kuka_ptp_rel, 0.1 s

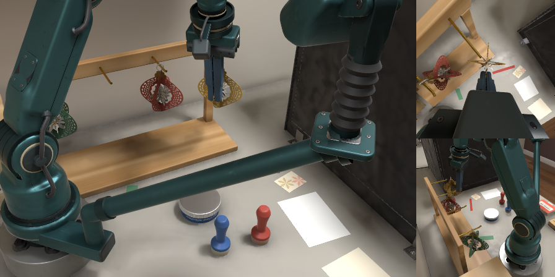R joints 28 24 77 5 71 -30, 292 -182 158, 17 -1 -98, 1 -100 1, 1. Camera -378 -377 578, 76 24 -60, 31 -95 2

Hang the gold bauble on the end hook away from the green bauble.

PTP_REL {A1 -0.92, A2 0.14, A3 -0.19, A4 -0.15, A5 -0.03, A6 0.96}
GRIP(0.2)
